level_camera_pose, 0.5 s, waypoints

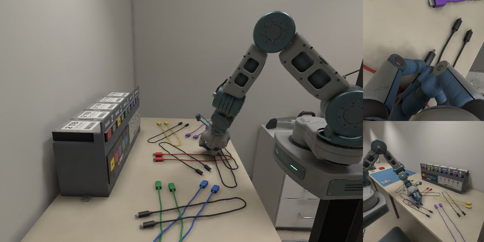R 139 420 877, -3 77 64, 100 1 4, 0, tips 0 -6 154, -23 0 96, 0 8 154, 16 0 126. Base. Camera 434, 1 33 95, 100 -3 0
R535605469497577564600501504000t500500500i500500500m500500500r500500500 B500500500

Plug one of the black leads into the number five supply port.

R535600468497576565600500505000t500514491i499500502m500483489r504500495
